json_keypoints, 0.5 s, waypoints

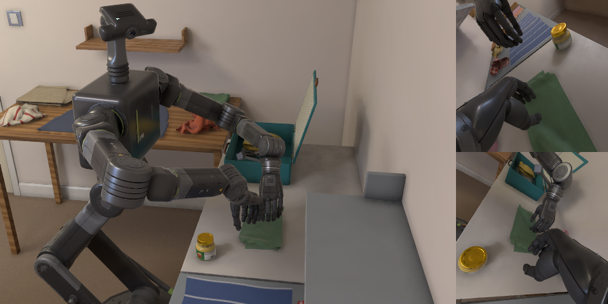R 419 -152 133, 0 0 -100, 27 96 0, 28, tips 15 25 124, 21 69 125, 4 69 125, -13 69 122, -27 71 109. L 461 29 53, 0 0 -100, -14 99 0, 34, tips 15 -23 125, 21 -71 125, 4 -71 125, -12 -72 122, -28 -74 109. Base. Camera 644 -1337 951, -20 88 -44, 98 22 0
{"right": {"points": [418.8, -152.3, 253.4, 412.1, -175.1, 133.4, 425.2, -128.6, 133.5], "thumb": [14.9, 25.2, 124.4], "index": [20.9, 68.5, 125.0], "middle": [4.0, 68.5, 125.2], "ring": [-12.9, 69.1, 121.5], "little": [-27.4, 71.3, 108.9]}, "left": {"points": [461.2, 28.9, 173.3, 457.3, 56.0, 53.4, 464.8, 2.9, 53.2], "thumb": [15.0, -22.6, 124.6], "index": [21.1, -71.0, 125.4], "middle": [4.3, -71.4, 125.3], "ring": [-12.4, -72.0, 121.9], "little": [-27.6, -73.6, 109.2]}, "base": [0.0, 0.0, 0.000]}

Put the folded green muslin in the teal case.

{"right": {"points": [418.8, -151.9, 253.4, 412.1, -174.5, 133.4, 425.1, -128.4, 133.5], "thumb": [14.7, 25.1, 124.4], "index": [20.9, 68.6, 125.0], "middle": [4.3, 68.4, 125.3], "ring": [-12.8, 69.1, 121.1], "little": [-27.3, 71.3, 108.8]}, "left": {"points": [458.2, 40.6, 133.3, 455.9, 68.2, 13.5, 459.8, 14.3, 13.2], "thumb": [15.1, -22.4, 124.6], "index": [21.8, -71.0, 125.4], "middle": [4.4, -71.5, 125.3], "ring": [-12.3, -72.1, 121.8]}, "base": [0.1, -0.1, 0.000]}
